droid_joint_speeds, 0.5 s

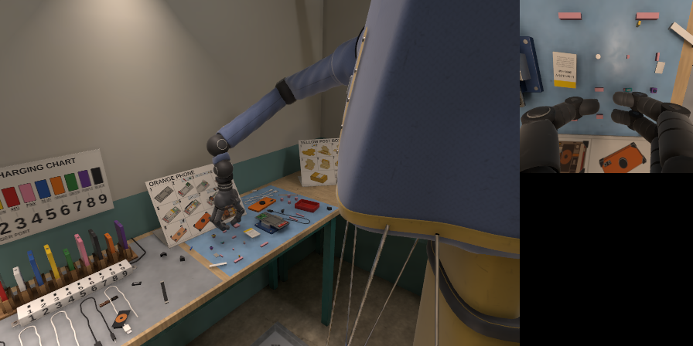R joints 73 51 -106 106 -65 -18 85, 633 -316 63, 0 0 -100, 53 85 0, 18, tips 0 -22 159, 15 19 160, -15 18 160. Torso joints 919. Base. Camera 155 649 676, 30 -89 -33, -95 -30 -5

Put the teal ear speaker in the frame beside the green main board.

[-0.05, -0.16, -0.01, -0.15, 0.05, -0.01, 0.04, 0.90, 0.000, 0.004, -0.001, 0.000, -0.002, -0.001, 0.000, -0.002, -0.001, -0.002, 0.000, 0.000, -0.002]
